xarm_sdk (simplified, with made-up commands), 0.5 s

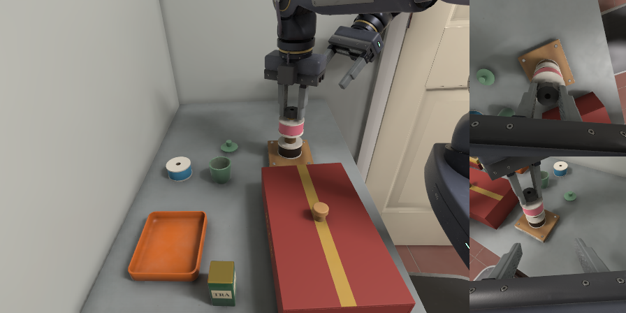R 392 -275 157, 59 46 -67, 61 -79 0, 78. L 484 -160 126, -1 0 -100, -90 43 0, 30. Base. Camera 528 408 415, 13 -80 -58, -99 -11 -6
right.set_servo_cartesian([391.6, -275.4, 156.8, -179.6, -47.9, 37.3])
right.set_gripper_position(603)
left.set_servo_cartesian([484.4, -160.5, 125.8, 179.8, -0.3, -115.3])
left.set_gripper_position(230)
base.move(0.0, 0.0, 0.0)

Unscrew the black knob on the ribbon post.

right.set_servo_cartesian([391.5, -275.3, 156.9, -179.7, -47.9, 37.4])
left.set_servo_cartesian([485.6, -159.3, 126.4, 179.8, -0.3, -121.3])
left.set_gripper_position(346)
base.move(-0.1, 0.1, 0.0)
